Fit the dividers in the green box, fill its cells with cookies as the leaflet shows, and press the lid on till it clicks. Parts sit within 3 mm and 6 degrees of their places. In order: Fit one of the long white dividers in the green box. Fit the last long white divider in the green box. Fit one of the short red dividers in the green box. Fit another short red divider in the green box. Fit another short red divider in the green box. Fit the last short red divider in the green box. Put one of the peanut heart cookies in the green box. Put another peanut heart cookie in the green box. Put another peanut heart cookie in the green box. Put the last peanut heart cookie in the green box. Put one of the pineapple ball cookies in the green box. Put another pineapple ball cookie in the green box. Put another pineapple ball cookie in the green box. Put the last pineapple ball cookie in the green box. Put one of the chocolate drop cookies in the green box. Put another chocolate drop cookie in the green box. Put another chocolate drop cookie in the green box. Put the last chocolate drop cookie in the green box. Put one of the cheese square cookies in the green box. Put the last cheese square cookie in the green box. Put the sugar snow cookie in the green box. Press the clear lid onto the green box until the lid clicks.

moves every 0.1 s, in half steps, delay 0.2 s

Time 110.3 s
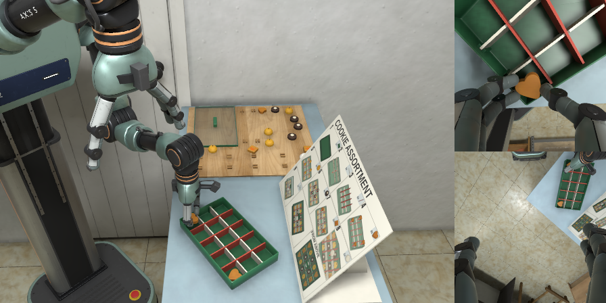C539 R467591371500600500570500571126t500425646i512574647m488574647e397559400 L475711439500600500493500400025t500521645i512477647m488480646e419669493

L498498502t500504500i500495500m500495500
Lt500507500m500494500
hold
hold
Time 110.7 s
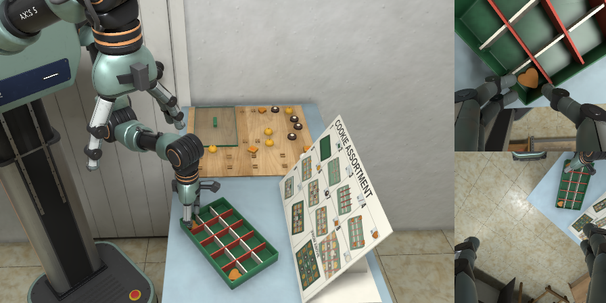C539 R467591371500600500570500571126t500425646i512574647m488574647e397559400 L475711439500600500493500400035t500526646i512473647m488475646e419669493

hold
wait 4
L500500500
hold
hold
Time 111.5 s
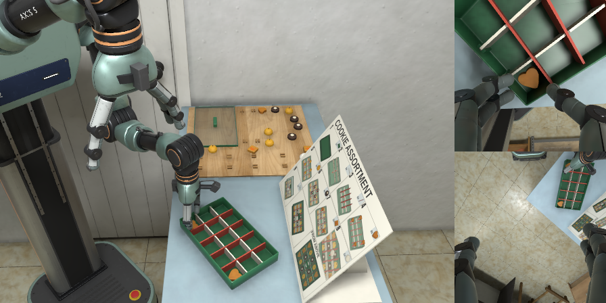C539 R467591371500600500570500571126t500425646i512574647m488574647e397559400 L475711439500600500493500400041t500530646i512472647m488472646e419669493

hold
L504484512500506500500t500499500i500502500
L514470526500516500500t500496499i500503499m500502500
L529470553500536500500
L541480577500554500500i500503500m500503500
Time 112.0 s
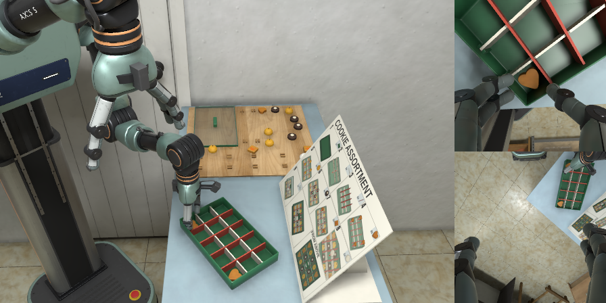C539 R467591371500600500570500571126t500425646i512574647m488574647e397559400 L476709440500600500490500401040t500529645i512472647m488472646e421669495

L550490595500566500500t500500501i500500501m500501500
L552496599500570500500t500498500i500502500m500502500
L554498599500572500500t500499500i500501500m500501500
L554498599500572500500t500500501i500501500
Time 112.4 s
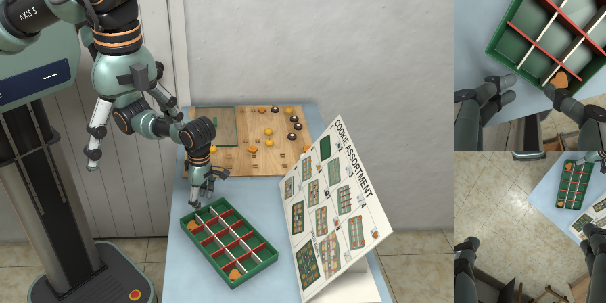C539 R467591371500600500570500571126t500425646i512574647m488574647e397559400 L485706456500600500453500412035t500526645i512475647m488474646e433668514

L554496599500572500500t500501500
L552498599500570500500t500501500i500499500
L552498597500570500500
L552498597500570500500
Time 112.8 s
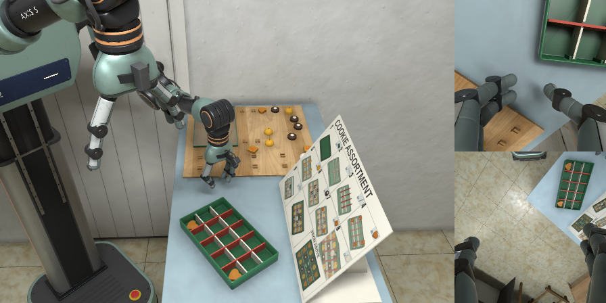C539 R467591371500600500570500571126t500425646i512574647m488574647e397559400 L497706476500600500415500447033t500526645i512475647m488475646e447658539

L554496601500572500500
L552496599500570500500
L554496599500572500500
L552498597500572500500
